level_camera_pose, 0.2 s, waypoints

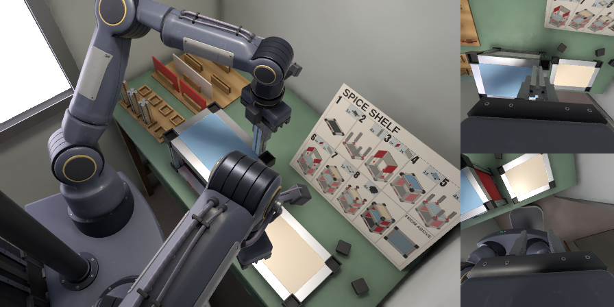R 16 602 193, 0 100 0, 41 0 -91, 42. L 75 693 499, -1 100 0, 64 1 -77, 25. Base. Camera 1746, 0 85 53, 100 0 0
R504650298500600500541500409042 L519673375499600500564501423025 B500500500

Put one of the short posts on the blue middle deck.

L524675372500600500564500423000
